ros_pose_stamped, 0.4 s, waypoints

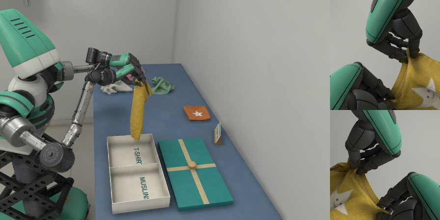R 563 -11 417, 75 19 -63, 38 66 65, 0, tips 15 38 124, 22 53 126, 4 52 127, -13 47 122, -28 49 110. L 540 82 415, 75 19 -63, -65 41 -64, 0, tips 15 -41 123, 23 -51 126, 3 -49 127, -13 -47 121, -27 -49 109. Base. Camera 663 -1165 990, 1 85 -52, 100 3 7
right_pose: {position: {x: 0.5633, y: -0.0105, z: 0.4172}, orientation: {x: 0.327, y: 0.842, z: 0.248, w: 0.351}}
right_gripper: {position: 0.0000}
right_thumb: {thumb_x: 0.0154, thumb_y: 0.0382, thumb_z: 0.1239}
right_index: {index_x: 0.0220, index_y: 0.0533, index_z: 0.1265}
right_middle: {middle_x: 0.0039, middle_y: 0.0522, middle_z: 0.1273}
right_ring: {ring_x: -0.0126, ring_y: 0.0467, ring_z: 0.1217}
right_little: {little_x: -0.0277, little_y: 0.0489, little_z: 0.1096}
left_pose: {position: {x: 0.5397, y: 0.0823, z: 0.4151}, orientation: {x: -0.522, y: 0.738, z: -0.151, w: 0.401}}
left_gripper: {position: 0.0000}
left_thumb: {thumb_x: 0.0152, thumb_y: -0.0409, thumb_z: 0.1233}
left_index: {index_x: 0.0227, index_y: -0.0513, index_z: 0.1260}
left_middle: {middle_x: 0.0027, middle_y: -0.0494, middle_z: 0.1265}
left_ring: {ring_x: -0.0129, ring_y: -0.0474, ring_z: 0.1212}
left_little: {little_x: -0.0273, little_y: -0.0491, little_z: 0.1087}
base: {forward: 0.0000, left: 0.0000, turn_left: 0.000}

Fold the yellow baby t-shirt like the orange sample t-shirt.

right_pose: {position: {x: 0.5630, y: -0.0100, z: 0.4177}, orientation: {x: 0.327, y: 0.842, z: 0.247, w: 0.351}}
right_thumb: {thumb_x: 0.0211, thumb_y: 0.0776, thumb_z: 0.1009}
right_index: {index_x: 0.0180, index_y: 0.0269, index_z: 0.1133}
right_middle: {middle_x: 0.0049, middle_y: 0.0365, middle_z: 0.1182}
right_ring: {ring_x: -0.0126, ring_y: 0.0472, ring_z: 0.1216}
left_pose: {position: {x: 0.5394, y: 0.0837, z: 0.4156}, orientation: {x: -0.521, y: 0.738, z: -0.152, w: 0.401}}
left_thumb: {thumb_x: 0.0213, thumb_y: -0.0784, thumb_z: 0.1009}
left_index: {index_x: 0.0173, index_y: -0.0245, index_z: 0.1120}
left_middle: {middle_x: 0.0054, middle_y: -0.0365, middle_z: 0.1186}
left_ring: {ring_x: -0.0128, ring_y: -0.0481, ring_z: 0.1216}
left_little: {little_x: -0.0271, little_y: -0.0495, little_z: 0.1087}
base: {forward: -0.0212, left: 0.0884, turn_left: -0.002}
